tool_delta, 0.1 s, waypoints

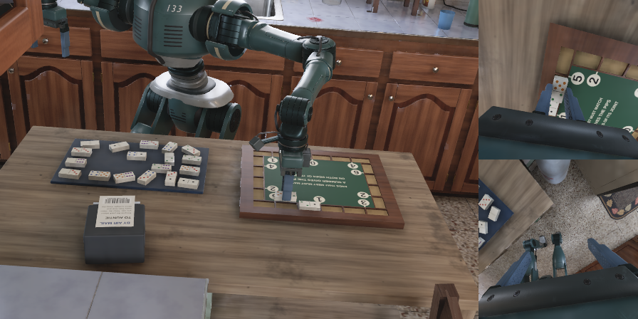R -505 584 1592, 0 100 0, -88 0 48, 110. L 164 741 1148, 1 100 -4, 2 4 100, 24. Base. Camera 1647, 3 50 87, 100 -7 0

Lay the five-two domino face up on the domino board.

R500500500 L493498505500500500491 B500500500
